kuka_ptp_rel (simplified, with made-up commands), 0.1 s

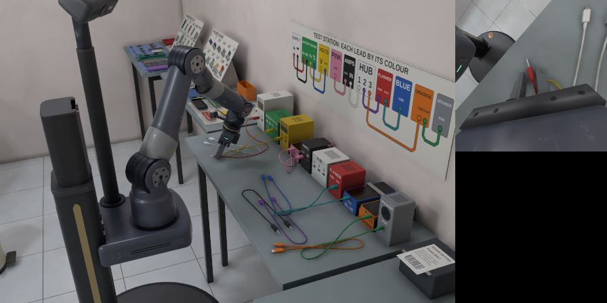R joints -29 38 89 22 68 -133, 370 264 815, -37 20 -91, 48 87 0, 23. Torso joints 385. Base. Camera -89 -1303 1638, 27 85 -45, 95 -32 -4

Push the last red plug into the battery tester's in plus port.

PTP_REL {A1 0.01, A2 -0.02, A3 0.02, A4 0.09, A5 0.00, A6 -0.08}
